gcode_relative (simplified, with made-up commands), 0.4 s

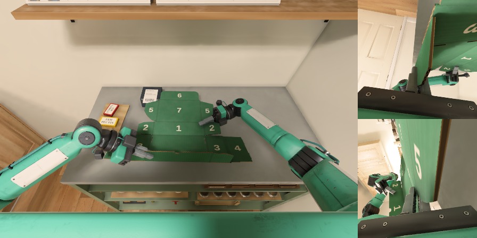R 595 -110 961, -34 92 -21, 7 -20 -98, 7. L 384 103 1067, -2 -77 -64, 100 -3 -1, 3. Base. Head 0 52. Camera 131 0 1593, 62 0 -79, 0 -100 0

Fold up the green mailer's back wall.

T1 G91 G1 X1.9 Y0.0 Z-0.5 A1.3 B-13.2 C2.4 S0.0
T2 G91 G1 X1.2 Y3.5 Z-22.8 A0.0 B0.0 C0.0 S0.0
